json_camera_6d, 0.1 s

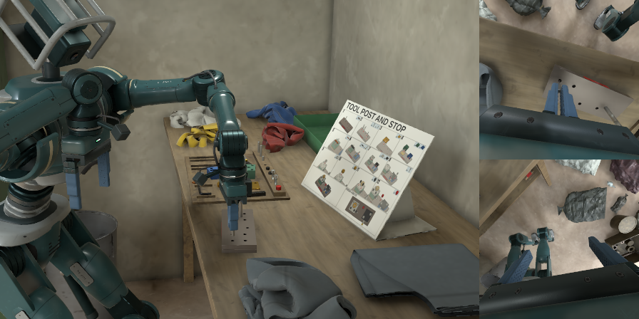R -292 62 1234, 0 95 32, -25 31 -92, 110. L -16 158 1544, 0 95 33, -20 -32 93, 7. Base. Camera 1519, 0 -95 -32
{"right": {"position": [-0.292, 0.062, 1.234], "rotation": [0.968, 0.085, -0.235, -0.250, 0.314, -0.916], "gripper": 0.110}, "left": {"position": [-0.016, 0.158, 1.544], "rotation": [-0.979, 0.070, -0.190, -0.203, -0.317, 0.926], "gripper": 0.007}, "base": [0.000, 0.000, 0.000]}

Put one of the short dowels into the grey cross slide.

{"right": {"position": [-0.292, 0.062, 1.234], "rotation": [0.968, 0.085, -0.235, -0.250, 0.314, -0.916], "gripper": 0.110}, "left": {"position": [-0.017, 0.164, 1.547], "rotation": [-0.979, 0.072, -0.191, -0.204, -0.316, 0.926], "gripper": 0.000}, "base": [0.000, 0.000, 0.000]}
